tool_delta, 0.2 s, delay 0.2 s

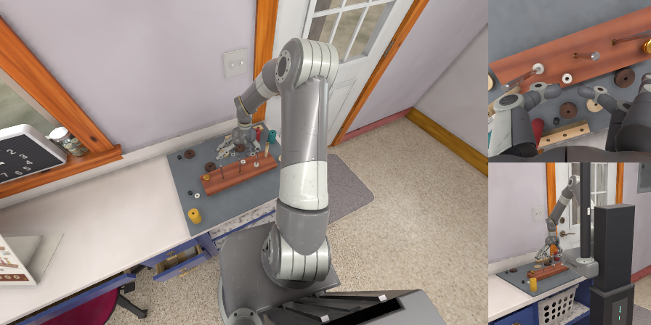R -7 777 576, -5 98 -17, -99 -6 -8, 27, tips 0 -26 158, 30 125 157, 0 24 160, -30 125 157. Base. Head -15 56. Camera 1662, 0 83 56, 100 0 0

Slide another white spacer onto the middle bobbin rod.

R495498530500499500501t500500500i500500500m500501500r500501500 E501500
